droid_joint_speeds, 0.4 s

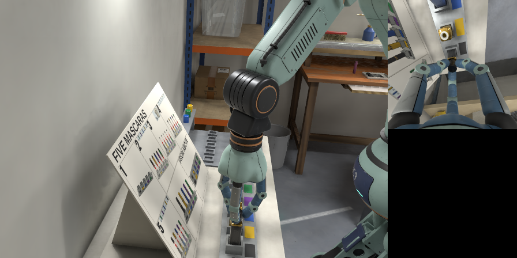R joints -39 36 93 -7 45 -94, 407 339 101, 0 -1 -100, -75 67 -1, 15, tips 0 -15 148, 13 8 148, -14 8 148. Torso joints 280. Base. Camera 430 977 559, 10 -91 -41, -99 -13 4

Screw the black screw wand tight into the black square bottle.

[0.00, 0.01, 0.00, 0.00, 0.00, 0.37, 1.00, 0.000, 0.027, -0.018, -0.035, -0.019, -0.025, 0.036, -0.019, -0.025, 0.000, 0.000, 0.000, 0.000]
